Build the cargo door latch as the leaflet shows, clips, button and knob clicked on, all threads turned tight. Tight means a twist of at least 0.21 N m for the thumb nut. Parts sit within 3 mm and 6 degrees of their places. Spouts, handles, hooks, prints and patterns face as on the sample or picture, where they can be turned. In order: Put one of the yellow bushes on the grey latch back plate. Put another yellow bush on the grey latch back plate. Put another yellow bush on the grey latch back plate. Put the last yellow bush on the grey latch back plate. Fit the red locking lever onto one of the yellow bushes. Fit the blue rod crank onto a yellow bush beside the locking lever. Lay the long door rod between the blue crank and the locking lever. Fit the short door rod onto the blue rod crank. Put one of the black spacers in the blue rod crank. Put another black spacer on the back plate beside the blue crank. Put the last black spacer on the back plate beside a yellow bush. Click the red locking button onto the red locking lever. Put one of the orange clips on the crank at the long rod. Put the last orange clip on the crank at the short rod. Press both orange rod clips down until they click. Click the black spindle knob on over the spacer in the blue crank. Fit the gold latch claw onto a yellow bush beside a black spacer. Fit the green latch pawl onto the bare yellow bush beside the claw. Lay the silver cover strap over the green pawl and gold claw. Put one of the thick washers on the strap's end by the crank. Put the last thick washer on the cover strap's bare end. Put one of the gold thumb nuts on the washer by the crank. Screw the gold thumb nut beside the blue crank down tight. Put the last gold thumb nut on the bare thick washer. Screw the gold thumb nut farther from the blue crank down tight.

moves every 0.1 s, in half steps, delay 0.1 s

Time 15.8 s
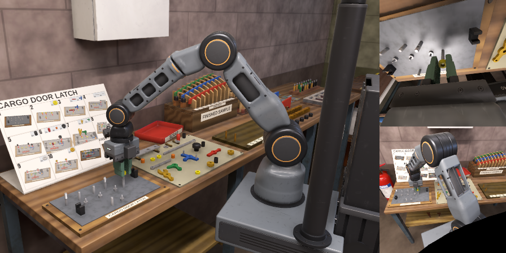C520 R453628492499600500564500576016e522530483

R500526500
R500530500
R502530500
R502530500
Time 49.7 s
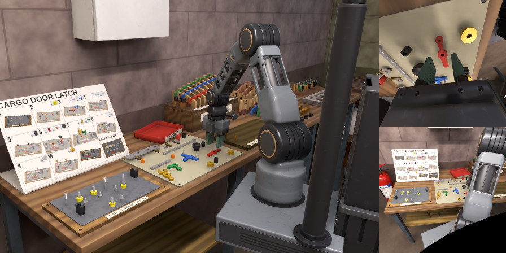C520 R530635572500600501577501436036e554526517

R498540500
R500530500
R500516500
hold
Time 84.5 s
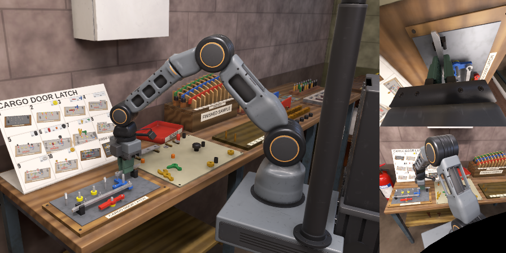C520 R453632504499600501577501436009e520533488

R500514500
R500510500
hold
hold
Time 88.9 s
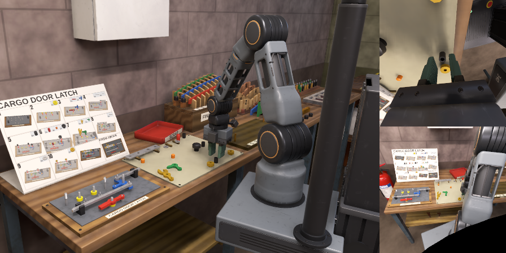C520 R531636549500600501585501447028e555519505

R500520500
R500514500
hold
hold
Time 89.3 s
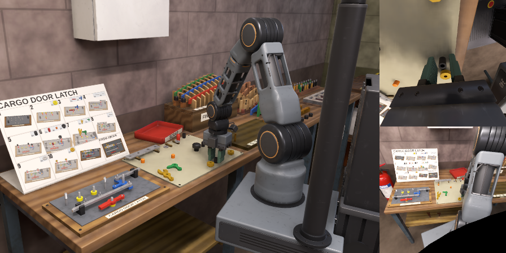C520 R531640550500600501585501447028e554520507

R500500500500500500472
hold
hold
hold
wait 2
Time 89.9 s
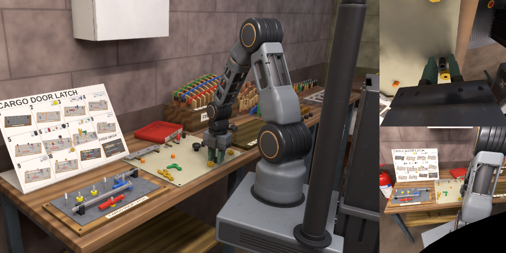C520 R531640549500600501585501447016e554520507

hold
hold
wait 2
R500490500
R500476500
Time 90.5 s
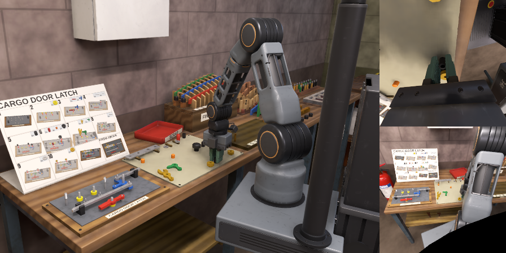C520 R531639550500600501585501447015e554520507

R496454497500494500500
R493440495500488500500
R485434490500484500500
R480438485500482500500
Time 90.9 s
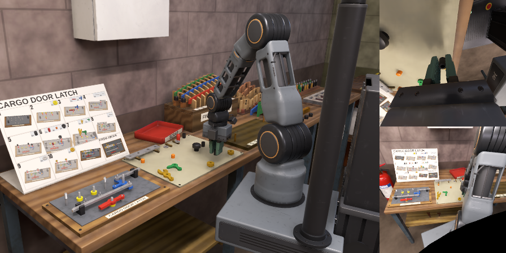C520 R529628548500600502588501453015e558516498

R471448480500480500500
R465458475498478500500
R458468470498476500500
R453474465500474500500
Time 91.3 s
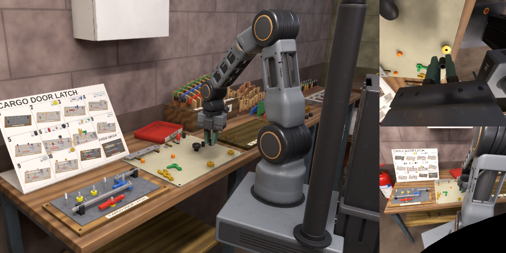C520 R522619543500600501595500467015e560514491

R444484457500472502500
R436490452500466502500
R431496449498462500500
R431500447500460500500
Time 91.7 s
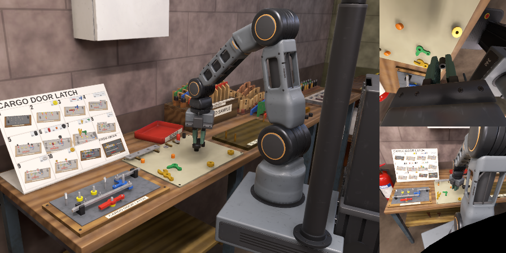C520 R509616534500600501600501491015e558514488

R431502447500460500500
R431500449500460502500
R433500450498462502500
R433500450498460500500
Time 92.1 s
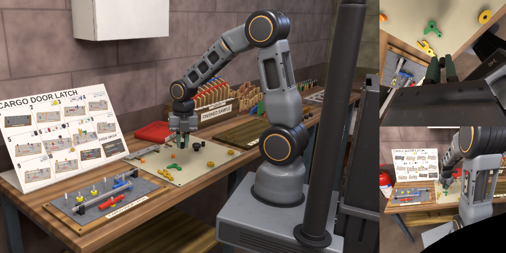C520 R495616523499600501598501519015e553515487

R433500450500460500500
R431502449500460500500
R427502447500460502500
R423500444500460502500
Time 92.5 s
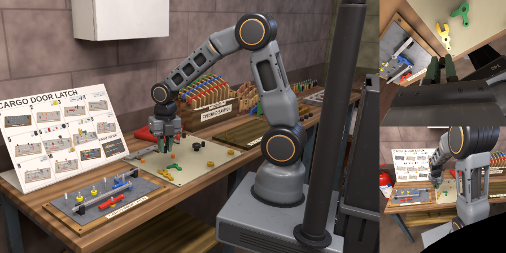C520 R480616512499600501588500547015e545517486

R420500440500460500500
R418502438498462500500
R418508440498466500500
R425516445500472500500
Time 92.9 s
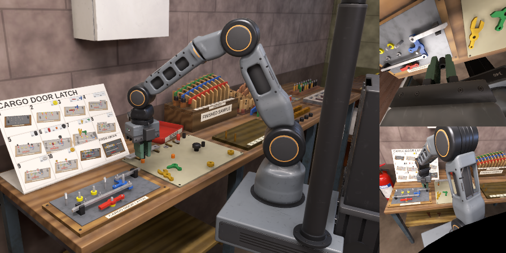C520 R463617499500600501572500569015e533522484

R442524457500478502500
R458528470500486502500
R478530485
R491528493500498500500
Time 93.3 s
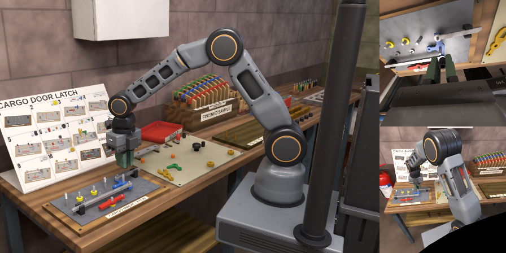C520 R454622492499600501564500577015e525527482

R498516500
hold
hold
hold
R500504500
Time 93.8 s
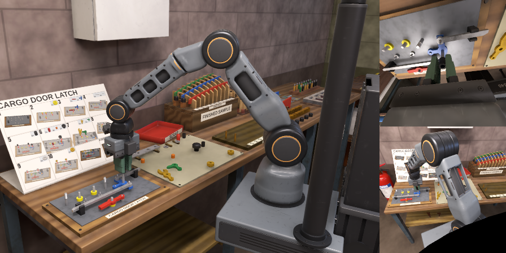C520 R453624492499600501564500577015e524528482

R500508500
R500512500
R500514500
R500520500
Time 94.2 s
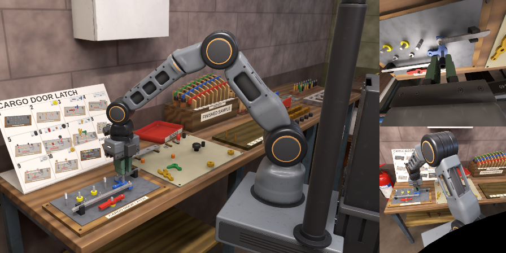C520 R453627492499600501564500577015e523529483

R500524500
R500526502
R502526502
R500520500
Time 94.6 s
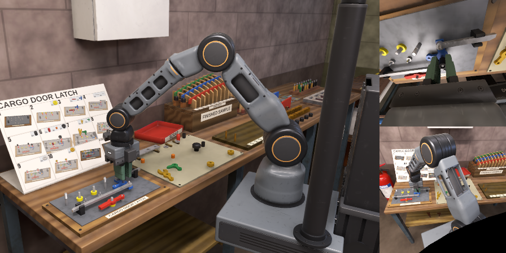C520 R453632492499600501564500577015e520531483

R500510500
R500504500
hold
hold
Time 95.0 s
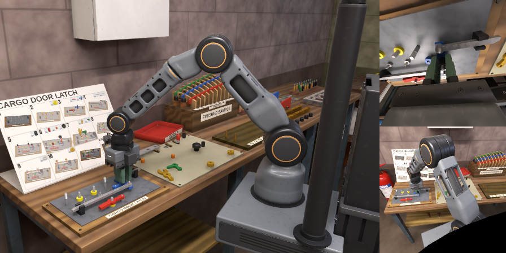C520 R453633492499600501564500577015e520532483

hold
R500500500500500500510
R500500500500500500506
hold
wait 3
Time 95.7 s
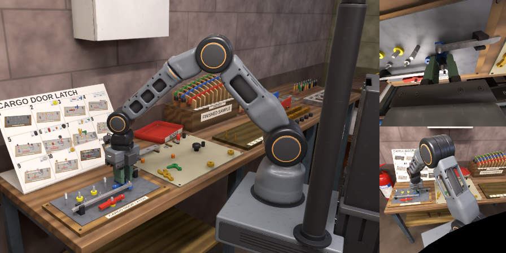C520 R453633492499600501564500577021e520532483

R500494500
R500486500
R502472502
R501460504
R508454513
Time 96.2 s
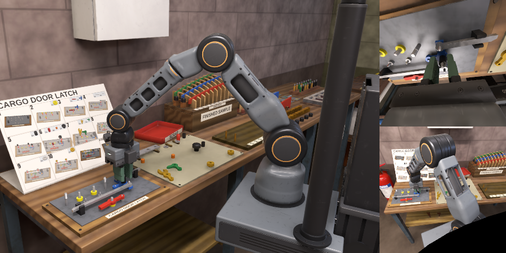C520 R453629493499600501564500577021e522529483

R518460527
R533470549500500500507
R546478569
R557488583
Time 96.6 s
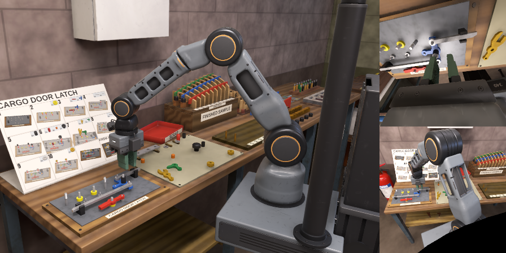C520 R458622500499600501564500577021e529525486

R560494588
R561498592
R563498594
R563500592
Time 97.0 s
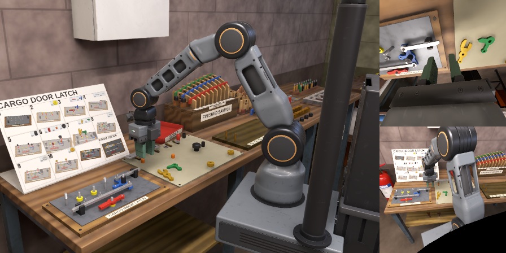C520 R471621519499600501564500577028e536522492

R561500592
R563500594
R563500592
R563500594
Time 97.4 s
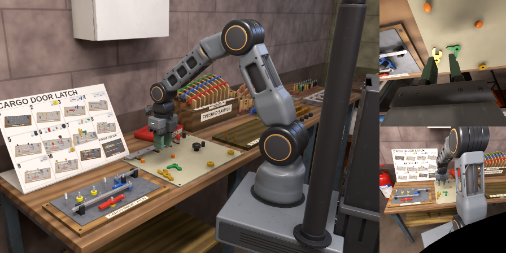C520 R485620538499600501564500577028e542521499

R561500594
R561502594
R563500592
R563500592
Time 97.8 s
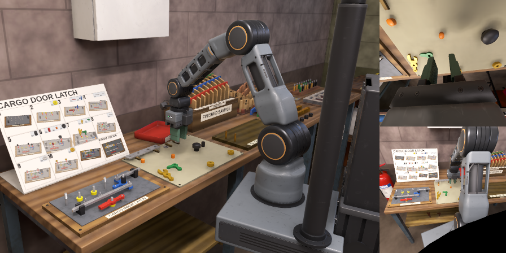C520 R498621557499600501564500577028e545523506

R561500592
R558504589
R555510583
R546516569
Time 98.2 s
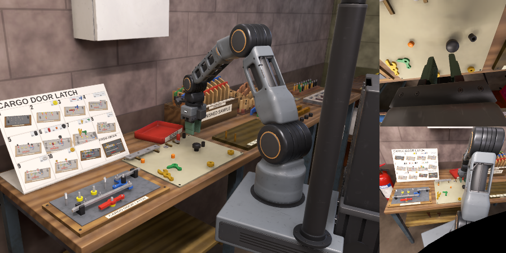C520 R511621576499600501564500577028e549527516

R538524558
R530532545
R521540533
R513540520
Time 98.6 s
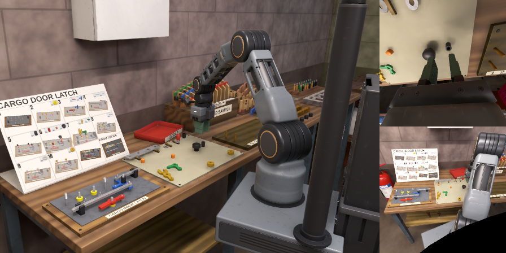C520 R519627587499600501564500577028e550532523

R505536509
R500522502
R500510500
hold
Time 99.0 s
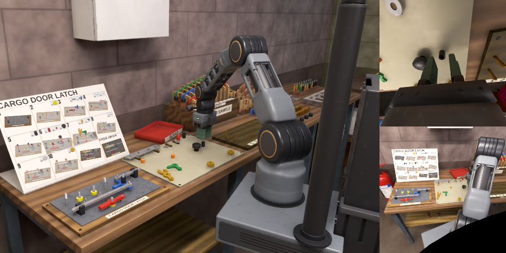C520 R520633589499600501564500577028e549534526

hold
hold
R498512500
R498522498
R500528500
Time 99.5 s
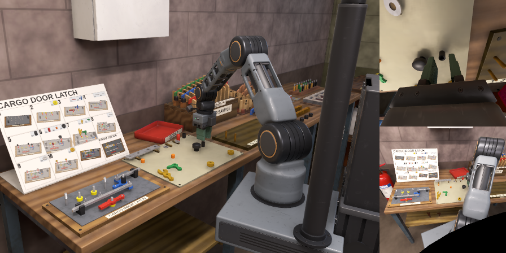C520 R520634589499600501564500577028e548535527

R500526500
R500520500
R500514500
hold
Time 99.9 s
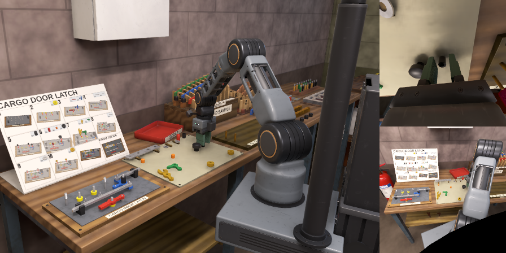C520 R520639589499600501564500577028e548537528

R500502500
R500500500500500500472
hold
hold
hold
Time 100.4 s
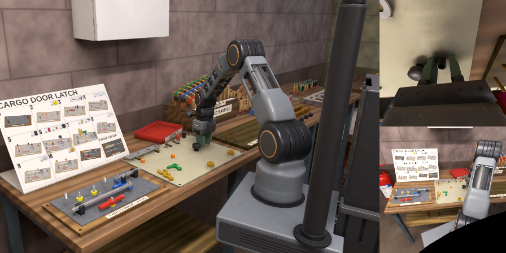C520 R520640589499600501564500577022e548537529

hold
hold
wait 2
R500490500
R498478498
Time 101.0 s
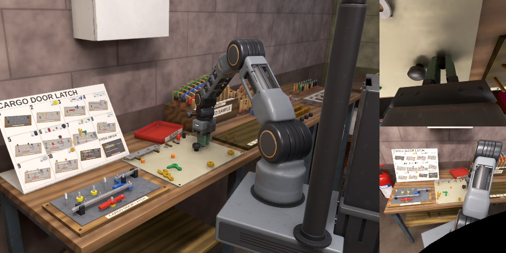C520 R520640589499600501564500577015e548537528

R497456495
R495440491
R488434486
R481440477
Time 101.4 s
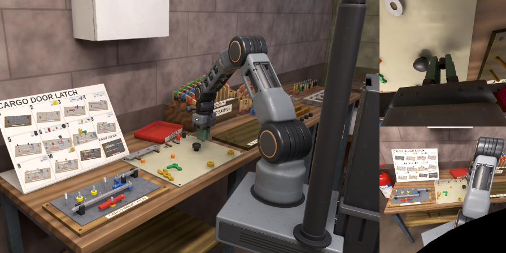C520 R519630588499600501564499577015e549532523

R474450468
R469458461
R461470450
R454478441
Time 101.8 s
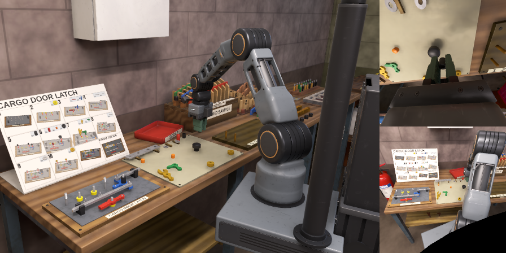C520 R513620581499600501564499577015e549527516

R445488431
R440494425
R435500418
R432500413498500500500
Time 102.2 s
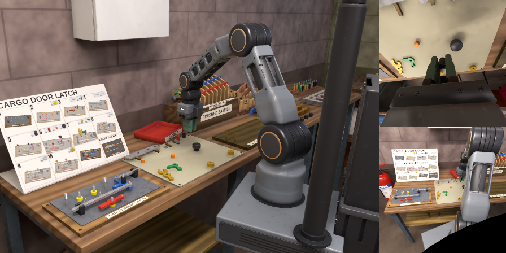C520 R501618566500600501564499577015e545523508

R430500411
R430500411
R430500411
R430500411
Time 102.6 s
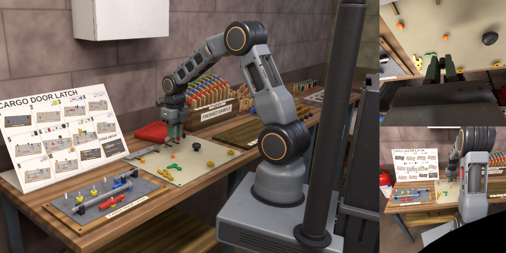C520 R487618548500600501564499577015e541522501

R430500411
R430500411
R430500411
R428500411
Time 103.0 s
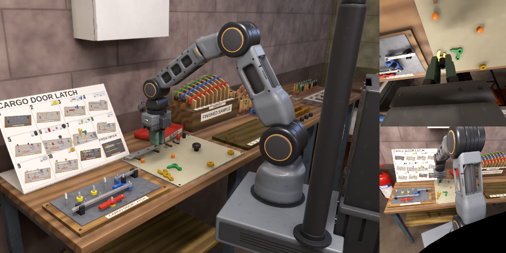C520 R472618529500600501564500577015e535523494

R428500411
R430500411
R432500413
R430502413
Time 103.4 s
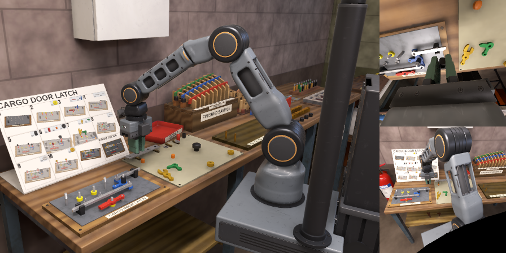C520 R457618510500600501564500577015e527527488

R431508417
R437514422
R451524436
R464530452
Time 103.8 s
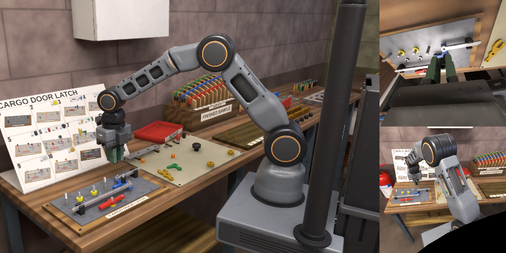C520 R443620493500600501564500577015e518533483

R479532475
R491526491
R500516500
hold
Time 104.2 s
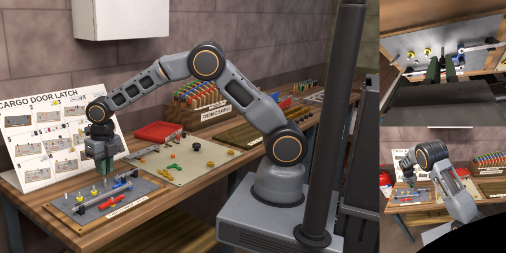C520 R440626489499600500564500577015e514536481

hold
hold
R500502500
R500506500
R500512500
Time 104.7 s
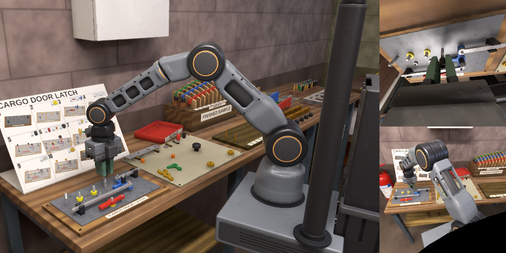C520 R440626489499600500564500577015e514537482

R500516500
R500520500
R500520500
R500516500
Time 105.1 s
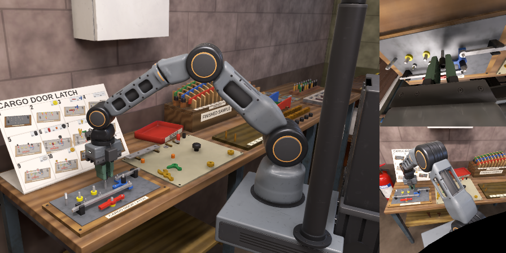C520 R440630489499600500564500577015e513538482

R500512500
hold
hold
hold
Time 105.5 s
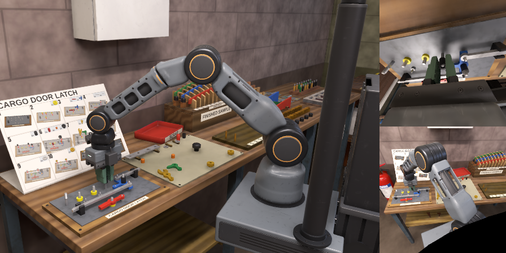C520 R440632489499600500564500577015e512539482

R500518502
R500534502
R500530500
R500514500
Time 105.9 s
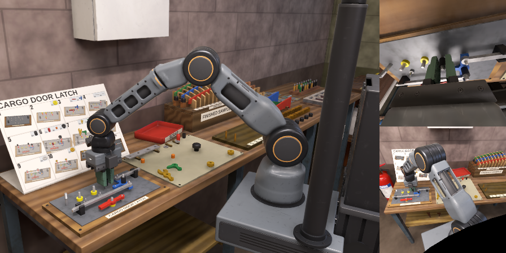C520 R440636489500600500564500577015e511541482

hold
R500502500
hold
hold
